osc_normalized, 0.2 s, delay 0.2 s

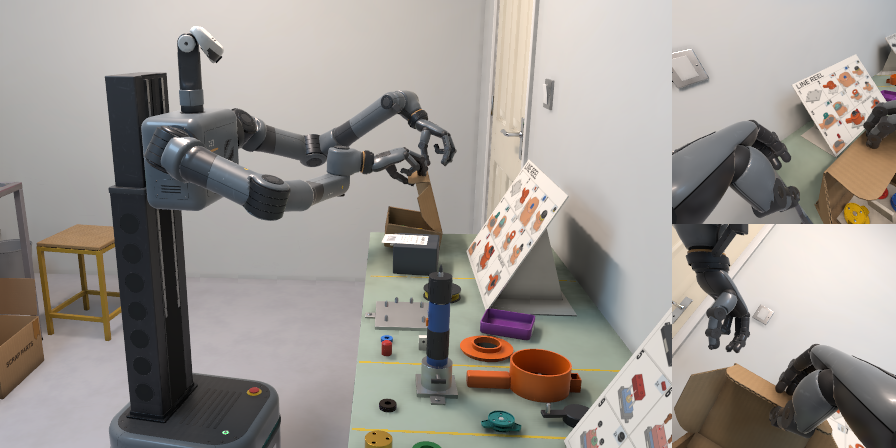R 645 140 202, 67 31 -68, 68 10 72, 21, tips 17 26 123, 25 60 123, 6 69 124, -13 40 68. L 686 288 221, 7 -36 -93, -98 15 -13, 33, tips 16 -22 123, 26 -72 125, 6 -72 125, -13 -40 66. Base. Camera 867 -1695 582, -23 93 -27, 97 24 0

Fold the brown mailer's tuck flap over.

[-0.032, -0.005, 0.141, 0.000, 0.000, 0.000, 0.36, 0.000, 0.001, 0.000, 0.007, 0.035, 0.009, 0.000, 0.006, 0.004, 0.000, 0.000, 0.000, 0.000, 0.000, 0.000, 0.000, 0.000, 0.000, 0.30, 0.000, 0.000, 0.000, 0.000, 0.000, 0.000, 0.000, 0.000, 0.000, 0.000, 0.000, 0.000, 0.000, 0.000, 0.000]
